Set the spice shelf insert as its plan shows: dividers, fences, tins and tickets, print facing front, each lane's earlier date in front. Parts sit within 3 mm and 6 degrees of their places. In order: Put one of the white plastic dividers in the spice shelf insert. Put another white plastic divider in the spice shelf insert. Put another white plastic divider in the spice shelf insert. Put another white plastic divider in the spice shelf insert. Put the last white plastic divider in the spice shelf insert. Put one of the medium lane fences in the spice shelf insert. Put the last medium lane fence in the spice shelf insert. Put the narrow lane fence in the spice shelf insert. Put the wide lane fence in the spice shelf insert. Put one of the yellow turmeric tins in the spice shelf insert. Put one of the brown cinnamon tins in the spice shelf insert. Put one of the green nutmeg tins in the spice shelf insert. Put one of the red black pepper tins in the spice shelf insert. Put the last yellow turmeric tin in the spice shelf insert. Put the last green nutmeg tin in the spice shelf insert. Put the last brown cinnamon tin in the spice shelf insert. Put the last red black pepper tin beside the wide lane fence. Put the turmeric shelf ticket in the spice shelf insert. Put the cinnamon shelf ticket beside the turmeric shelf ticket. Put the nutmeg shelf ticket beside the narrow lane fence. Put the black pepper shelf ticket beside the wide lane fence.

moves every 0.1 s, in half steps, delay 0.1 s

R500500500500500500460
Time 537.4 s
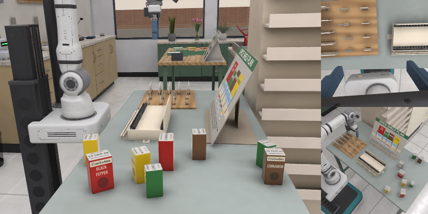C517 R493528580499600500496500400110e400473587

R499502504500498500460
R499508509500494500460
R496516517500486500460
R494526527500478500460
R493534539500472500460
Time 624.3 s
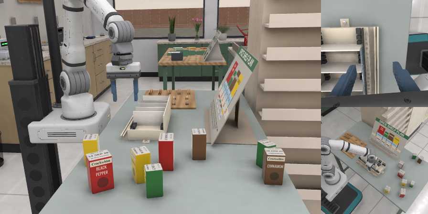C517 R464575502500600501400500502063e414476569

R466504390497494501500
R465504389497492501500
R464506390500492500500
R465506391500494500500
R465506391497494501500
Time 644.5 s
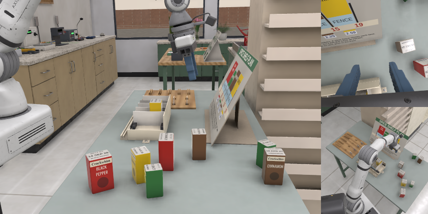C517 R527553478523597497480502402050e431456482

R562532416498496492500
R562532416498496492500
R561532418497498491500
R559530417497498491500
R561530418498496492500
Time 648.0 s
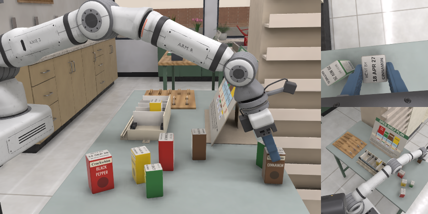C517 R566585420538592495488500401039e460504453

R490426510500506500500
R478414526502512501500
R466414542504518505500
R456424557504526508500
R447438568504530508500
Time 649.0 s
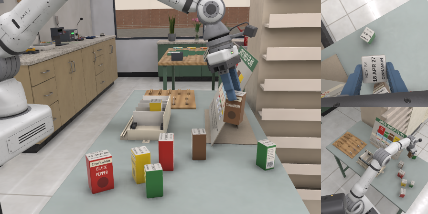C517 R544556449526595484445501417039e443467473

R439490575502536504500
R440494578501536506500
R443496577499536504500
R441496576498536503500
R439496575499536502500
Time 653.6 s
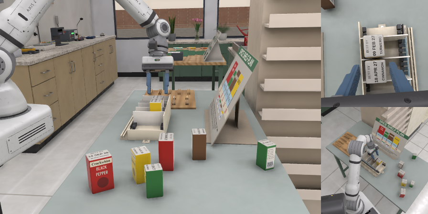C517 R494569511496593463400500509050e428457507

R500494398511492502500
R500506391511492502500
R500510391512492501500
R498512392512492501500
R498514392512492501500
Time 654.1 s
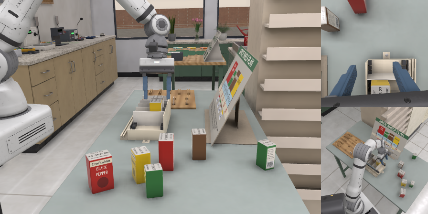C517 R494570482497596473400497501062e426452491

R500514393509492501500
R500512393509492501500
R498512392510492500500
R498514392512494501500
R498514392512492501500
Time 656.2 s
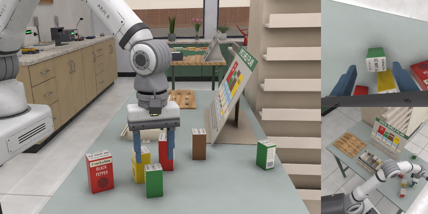C517 R493584408500600499402500482062e432466447

R495528504
R496532502
R497530501
R500522500
R500514500
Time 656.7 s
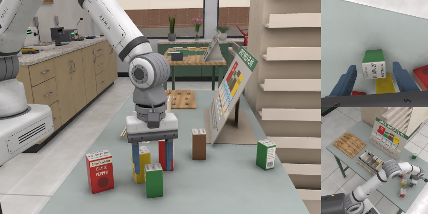C517 R492591409500600499402500482062e434469445

R500506500
hold
R500500500500502500467
hold
hold
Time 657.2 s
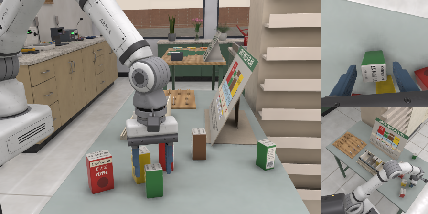C517 R492592409500600499402500483051e434469445

hold
hold
hold
R500498500
R500486500
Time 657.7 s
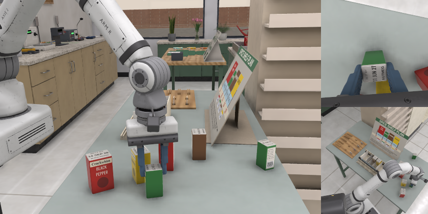C517 R492592409500600500402499483039e434469445

R500472500
R499446504
R500424510
R500406522
R500402536502502501500
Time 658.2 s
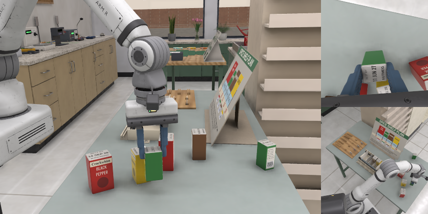C517 R492573412500600499402500483039e428461450

R500406553502504501500
R501416569502504501500
R503432584500506500500
R502448596500508500500
R500462602502508501500
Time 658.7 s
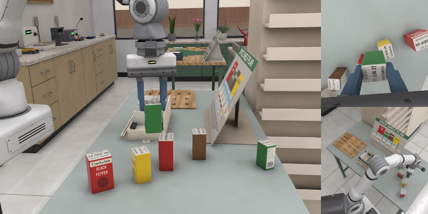C517 R492555431500600499401500488039e419450464

R501472605502506501500
R503482609501506498500
R502490610501508498500
R502496610502508501500
R502500610502508501500
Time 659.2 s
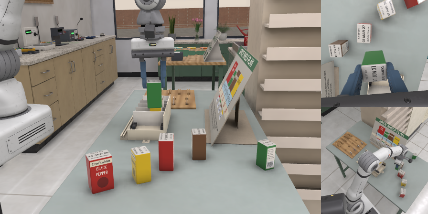C517 R493551463499600500400499495039e414446476

R502506610502508501500
R502506610501508498500
R502508610501506498500
R502508610502506501500
R502508610502508501500
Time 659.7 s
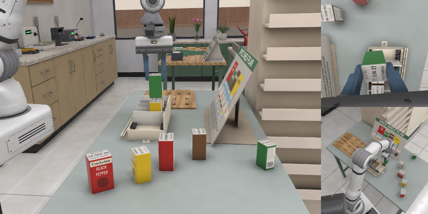C517 R494553493499600499400499502039e414445487

R503508609503508499500
R502506610501508498500
R503506609500508500500
R503512599502506501500
R503516584503506499500
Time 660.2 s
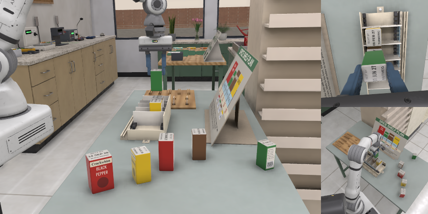C517 R494556521499600500400499509039e418448498

R500516556
R500514532
R501508513
hold
hold
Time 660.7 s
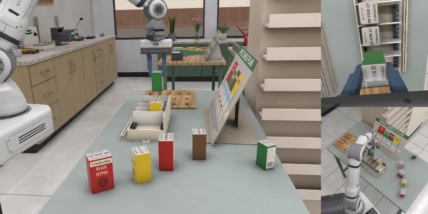C517 R495558528500600500401500510039e420450502

R499500497
hold
hold
R502508501497500501500
R503520502494500501500
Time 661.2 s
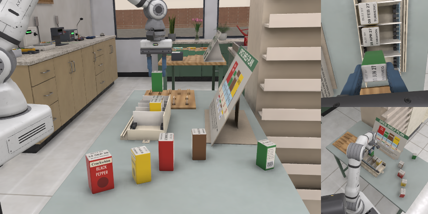C517 R495560527500600499401500510039e420450502

R503534502
R500544500
R498550499
R500550500
R500552500
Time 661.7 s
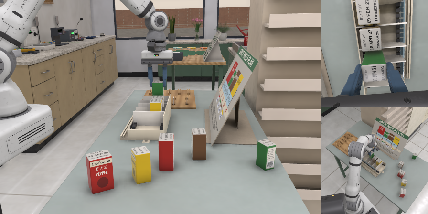C517 R495572528499600498401500510039e426455505

R500550500
R501540498
R503530499
R503522499
R503516499
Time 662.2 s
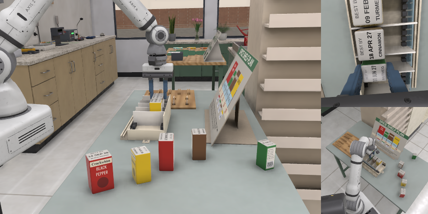C517 R495582528499600498401500510039e431459506

R503508499
hold
hold
R500502500500500500511
hold
hold
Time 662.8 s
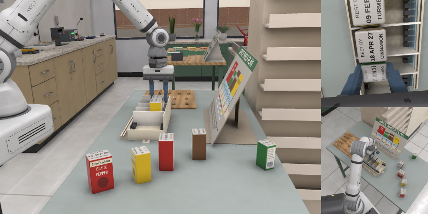C517 R496582528499600498401500510044e432459507

hold
hold
hold
R500494500
R500482500
R501462491
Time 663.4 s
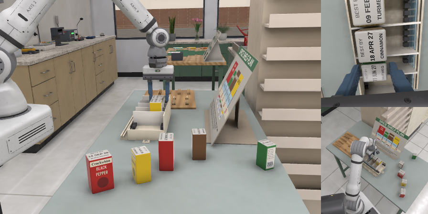C517 R496580527499600498401499510050e431459506

R503442478
R504442452500500500512
R505462419
R506482395
R509494387500498500500
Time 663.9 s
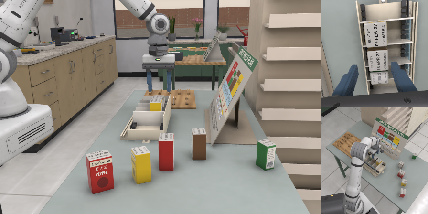C517 R497569511499600499401500510062e426453497

R508500389
R508502389
R508504389500498500500
R509504387
R509502387
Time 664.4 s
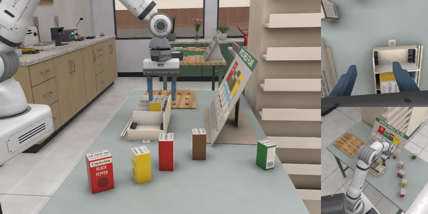C517 R499570478499600500400499508062e427453483

R508502389
R508504389
R508508389500498500500
R508516396
R505526411
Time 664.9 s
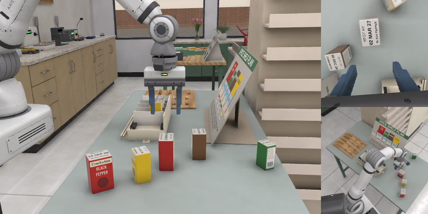C517 R501572451499600500400499507062e430456470

R504532437
R503530468
R502522489
hold
hold
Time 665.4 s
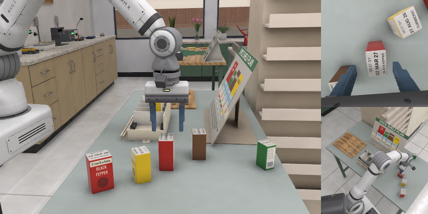C517 R501578442499600500400499507062e434460465

hold
hold
R497504501
R497510501
R494518501501500498500
R496526502
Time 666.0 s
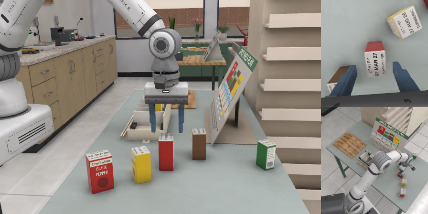C517 R501581442500600500400500507062e434461464

R496530502
R499530502
R500524500
R500514500
hold
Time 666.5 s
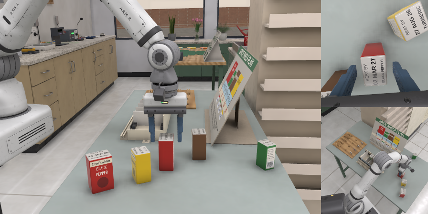C517 R500587443500600500400500507062e437463463

hold
R500500500500500500467
hold
hold
hold
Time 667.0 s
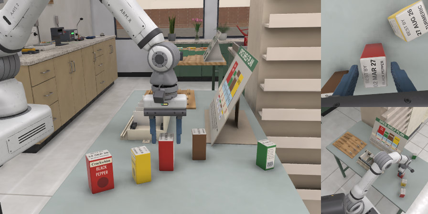C517 R500587443500600500400500507047e437464463

hold
hold
R500498500
R500488500
R499472502
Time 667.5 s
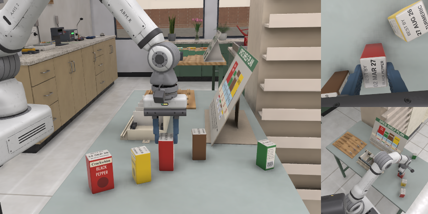C517 R500586443500600500400500507039e436463464

R498446506
R498424513
R499412530
R498410552
R496420573
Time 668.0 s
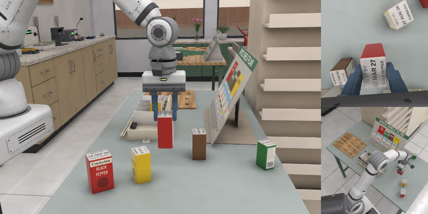C517 R500567449500600500400500507039e427454469

R495434586
R495450596
R496460601500502500500
R494470605
R494478608
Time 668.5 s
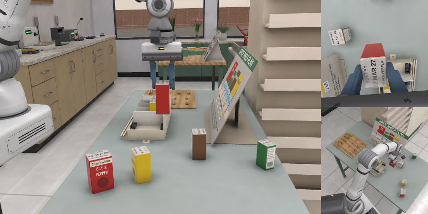C517 R499554475500600499400500508039e418448481

R494486608
R493490609
R493492609502502501500
R495492610
R495492610
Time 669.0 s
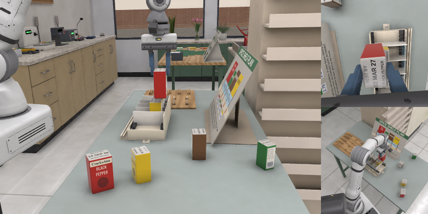C517 R497551508500600499400500509039e417447492

R495492610500500500500
R493496609
R495502606500502500500
R496512594
R497522578
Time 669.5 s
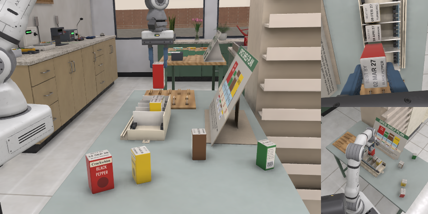C517 R496551533500600498401500510039e419450504

R497528547
R498524521
R499514504
hold
hold
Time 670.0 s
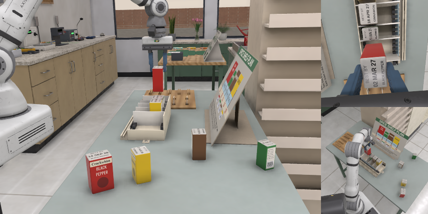C517 R496556540500600499401500510039e421452508

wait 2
R503506499
R504516498503500499500
R504530498
R501540498
R500546500
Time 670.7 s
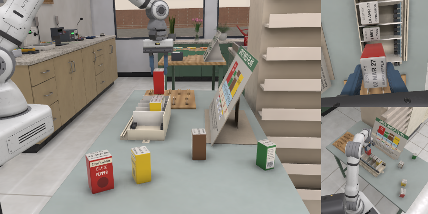C517 R496562540500600500401500510039e424454508

R500548500
R500546500
R500544500
R500534500
R503526499
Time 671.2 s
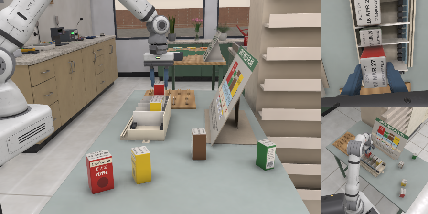C517 R496575540500600500401500510039e429458511

R503518499
R503514499
hold
hold
R500502500500502500511
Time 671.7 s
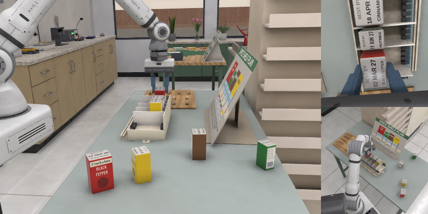C517 R497577540500600500401500510039e430460511

hold
R500502500500500500500
hold
R500498500
R500488500
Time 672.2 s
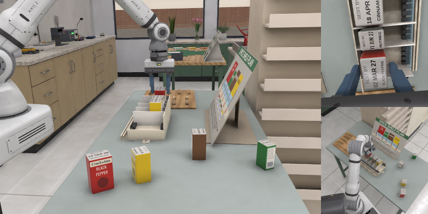C517 R497578540500600500401500511050e431460511

R499476497
R498464482500498500500
R496458463500496500512
R493468432500492500500
R490486408500488500500
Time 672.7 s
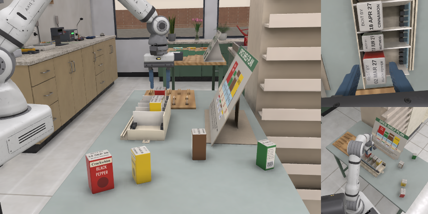C517 R496569532500600500400500508061e426455506

R489500396500488500500
R489502396500488500500
R489502396498488499500
R489502396497488501500
R489502396499486502500
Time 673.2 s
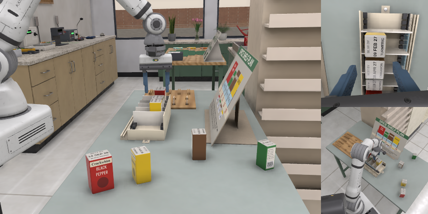C517 R493570504501600500400501496062e423450493

R489502396500486500500
R489504396498488499500
R489502396497488501500
R489502396497488501500
R489502396500488500500
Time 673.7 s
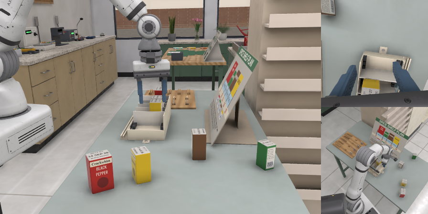C517 R490570475500600500401500484062e421449481

R489502396500488500500
R489502396497488501500
R491502397497488501500
R491504397497488501500
R489508396500488500500
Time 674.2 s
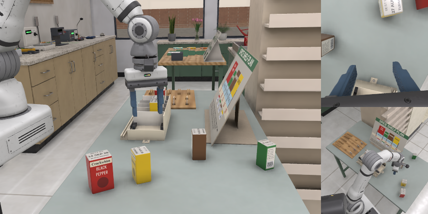C517 R487571447500600500404500472062e421450468

R490512398500488500500
R492522412497490501500
R493530432497492501500
R495530461
R498524482500498500500
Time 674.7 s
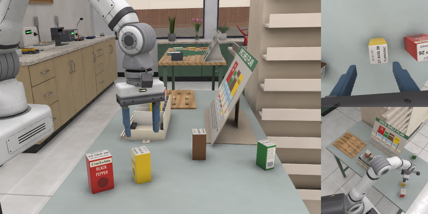C517 R484577426500600500406500465062e424455458

R501514496
hold
hold
hold
hold
R499504502
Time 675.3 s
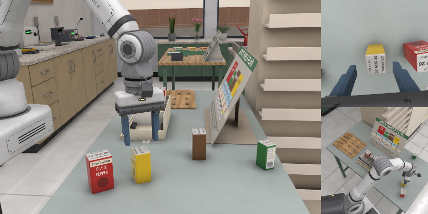C517 R485579426500600500407500464062e425456457

R496510502
R495518504
R495526504
R496530502
R497530501
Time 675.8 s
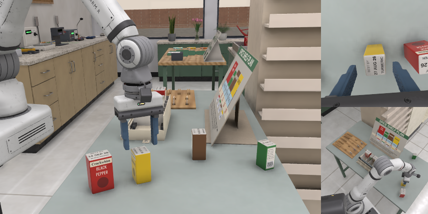C517 R484585426500600500407500464062e427458456

R499522502
R500514500
hold
hold
R500500500500502500467
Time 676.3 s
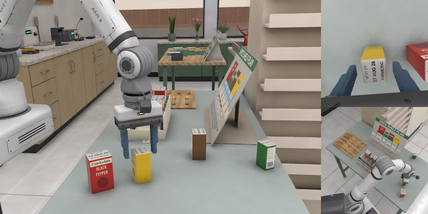C517 R483588426500600500407500464062e429460455

hold
hold
hold
hold
hold
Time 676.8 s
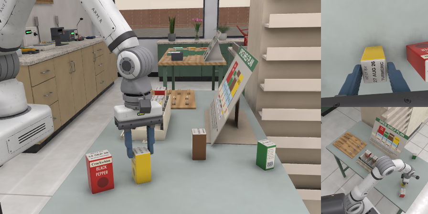C517 R483588426500600500406500465040e429460455

R500496500
R500488500
R499476504
R496466527498504499500
R494458554499508497500
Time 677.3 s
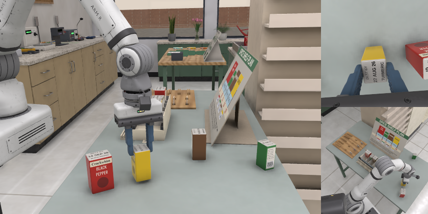C517 R483585427500600500406500465039e426457457

R492458579499512497500
R490460590499516497500
R488464596501516496500
R488464599502516494500
R487464600501516496500
